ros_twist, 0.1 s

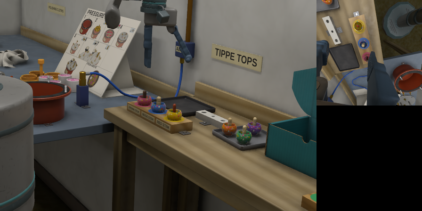R 537 -102 160, -1 1 -100, -66 76 1, 90. Camera -554 -955 442, 77 58 -28, 61 -79 5

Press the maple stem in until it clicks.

finished: true
